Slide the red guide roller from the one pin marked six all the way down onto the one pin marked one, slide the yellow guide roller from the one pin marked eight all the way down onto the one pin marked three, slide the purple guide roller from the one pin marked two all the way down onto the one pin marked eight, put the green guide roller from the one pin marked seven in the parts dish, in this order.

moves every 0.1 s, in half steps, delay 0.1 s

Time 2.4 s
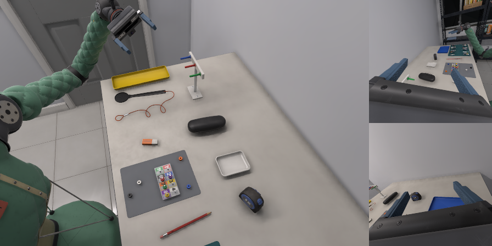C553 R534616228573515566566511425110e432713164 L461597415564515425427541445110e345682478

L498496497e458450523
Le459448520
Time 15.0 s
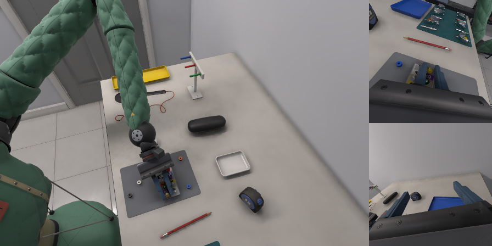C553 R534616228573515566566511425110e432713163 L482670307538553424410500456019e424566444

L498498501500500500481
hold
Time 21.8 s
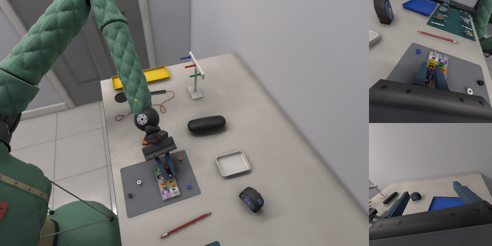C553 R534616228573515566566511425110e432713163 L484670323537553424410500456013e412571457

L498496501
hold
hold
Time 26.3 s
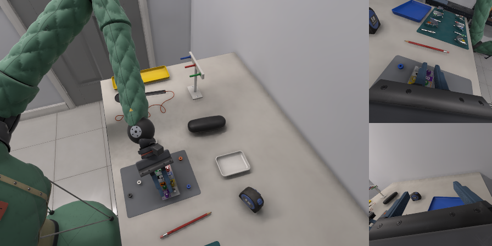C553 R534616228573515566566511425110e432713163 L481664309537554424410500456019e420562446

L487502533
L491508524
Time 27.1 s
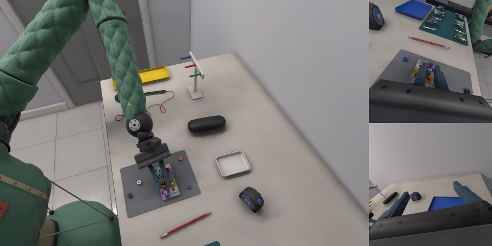C553 R534616228573515566566511425110e432713163 L480666314537553424410500456019e416564450

L498516501
L498514501
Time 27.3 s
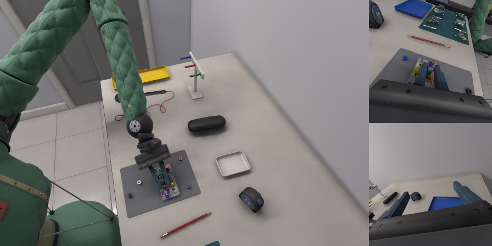C553 R534616228573515566566511425110e432713163 L480668314537553424410500456019e418566450

L497510502
L497506502
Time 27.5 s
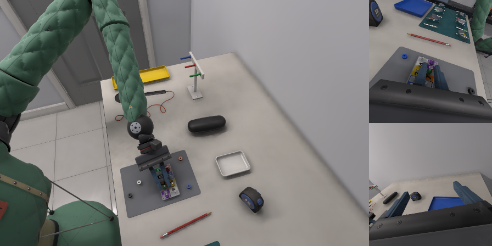C553 R534616228573515566566511425110e432713163 L480670314537553424410500456019e418567450

hold
hold
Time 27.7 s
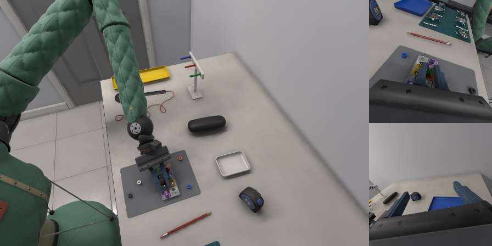C553 R534616228573515566566511425110e432713163 L480670314537553424410500456019e418568450

L498498501499500498481
hold
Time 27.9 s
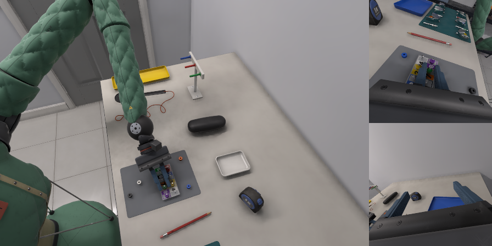C553 R534616228573515566566511425110e432713163 L480670314538553424410500456019e419568450

L498498501500500500500
hold
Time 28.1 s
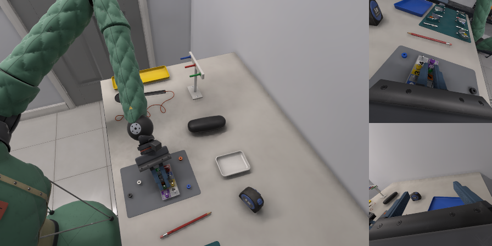C553 R534616228573515566566511425110e432713163 L480670314538553424410500456013e419568450

hold
hold
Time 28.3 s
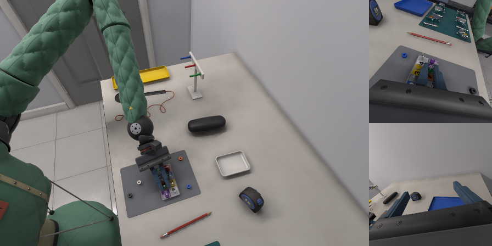C553 R534616228573515566566511425110e432713163 L480670314538553424410500456013e419568450

L498492501
L498486501
L498482501
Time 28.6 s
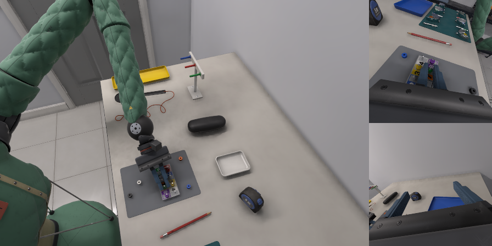C553 R534616228573515566566511425110e432713163 L480669314538553424410500456013e418567450

L497478502
L497476502
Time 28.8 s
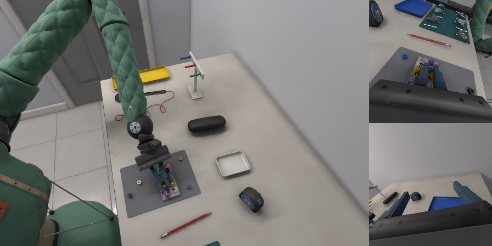C553 R534616228573515566566511425110e432713163 L480667314538553424410500456013e417565450

L501476502
L515474505500498500500
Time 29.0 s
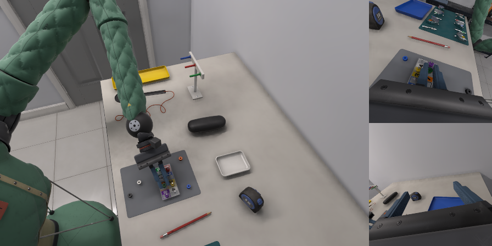C553 R534616228573515566566511425110e432713163 L480665314538553424410500456013e416564450

L534474514500494500500
L564478524500492500500
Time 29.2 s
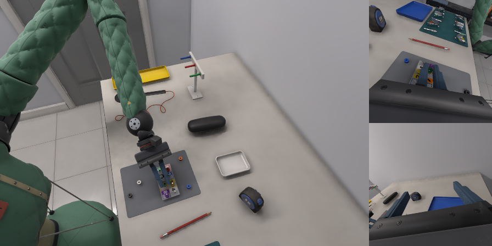C553 R534616228573515566566511425110e432713163 L483662314539553425411500455013e415561449

L591482534500490500500
L603488538499488498500
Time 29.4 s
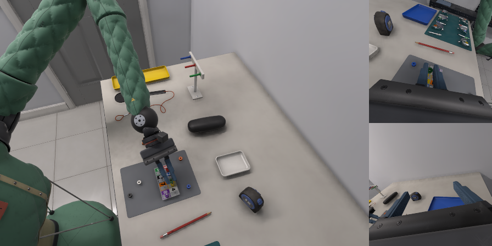C553 R534616228573515566566511425110e432713163 L494660318542554426413500451013e415562449

L603492538499486498500
L603496538500486500500
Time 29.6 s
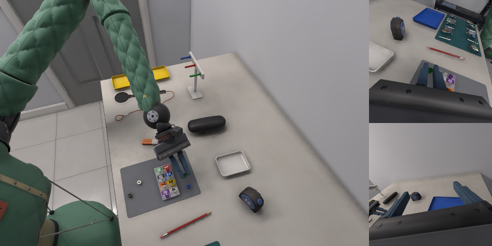C553 R534616228573515566566511425110e432713163 L503660322544553428415500448013e417564449

L602500537502486499500
L603506538501486497500
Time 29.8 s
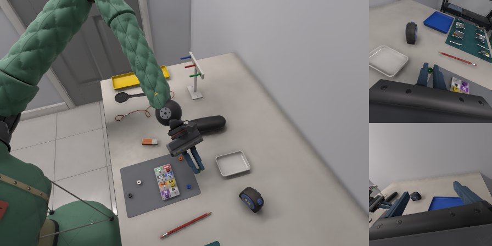C553 R534616228573515566566511425110e432713163 L515660326548553430418500443013e420565447

L600510538499488498500
L587516536500488500500
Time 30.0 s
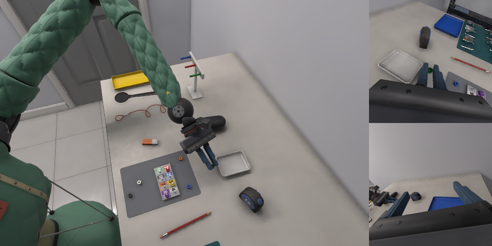C553 R534616228573515566566511425110e432713163 L526661330551553433420500440013e424568446

L574520530500488500500
L549520519
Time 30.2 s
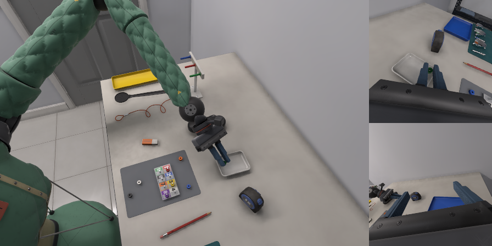C553 R534616228573515566565511425110e432713163 L538664334554553435424500435013e427571444

L525520511499496498500
L506512506
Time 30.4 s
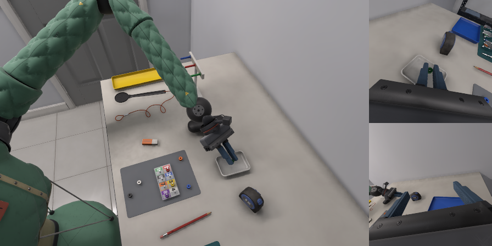C553 R534616228573515566566511425110e432713163 L541666335555553436424500435013e429573444

hold
hold
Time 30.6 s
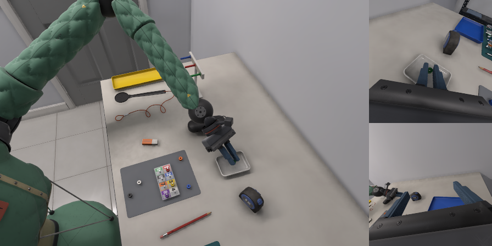C553 R534616228573515566566511425110e432713163 L541667335556553436425500434013e429574444

L498496501
hold
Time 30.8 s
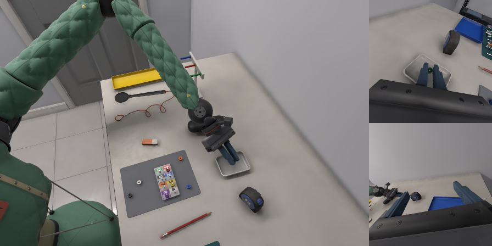C553 R534616228573515566566511425110e432713163 L541667335556553436425500434013e429574444

L498502501
L498506501
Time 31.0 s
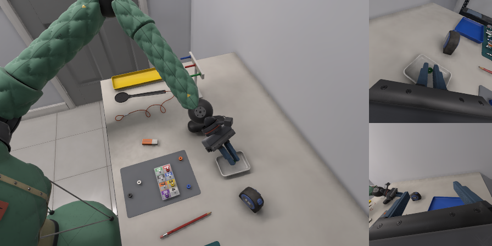C553 R534616228573515566566511425110e432713163 L541668335556553436425500434013e429574444

L498506501
L498504501
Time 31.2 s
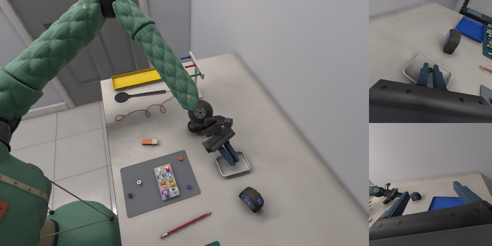C553 R534616228573515566566511425110e432713163 L541669335556553436425500434013e430575445

L498506501
L498506501
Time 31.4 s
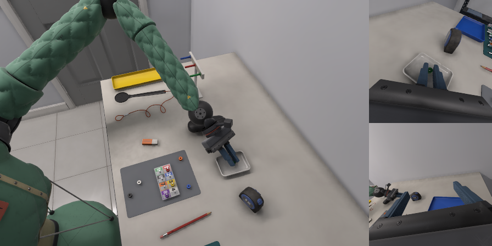C553 R534616228573515566566511425110e432713163 L542670335556553436425500434013e430576445

L497506502
L497506502
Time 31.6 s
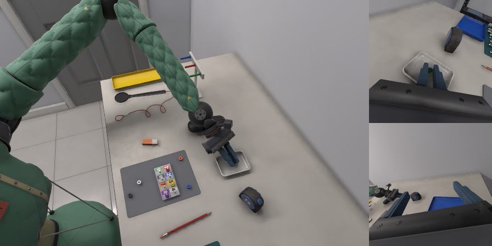C553 R534616228573515566566511425110e432713163 L541671335556553436425500434013e430577445

hold
L498498501
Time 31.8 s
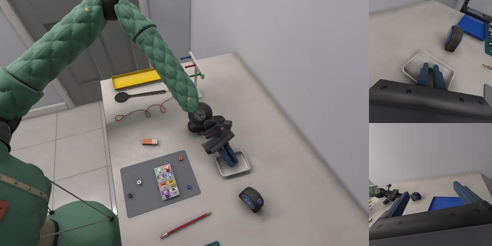C553 R534616228573515566566511425110e432713163 L541671335556553436425500434013e430577445

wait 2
L498498501500500500510
L498498501500500500506
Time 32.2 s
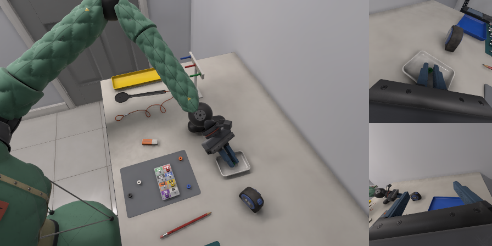C553 R534616228573515566566511425110e432713163 L542671335556553436425500434022e430577445

hold
hold
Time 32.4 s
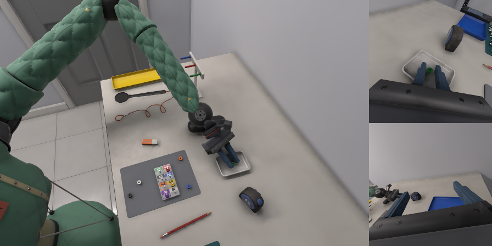C553 R534616228573515566566511425110e432713163 L542672335556553436425500434021e430577445

hold
hold
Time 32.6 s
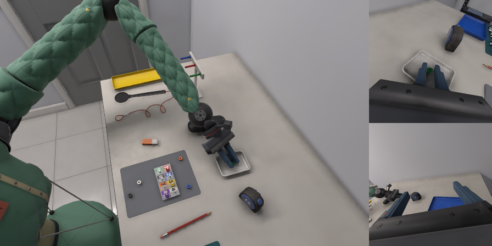C553 R534616228573515566566511425110e432713163 L542671335556553436425500434019e430577445

L497492502
L497484502
L497470502
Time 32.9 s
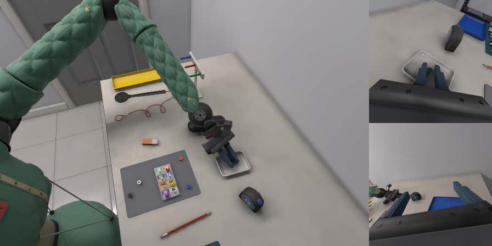C553 R534616228573515566566511425110e432713163 L541671335556553436425500434019e430576445

L495456503
L490440511
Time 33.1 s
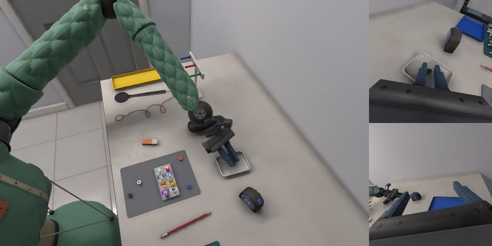C553 R534616228573515566566511425110e432713163 L541666335556553436425500434019e428573444

L478426522
L467422534
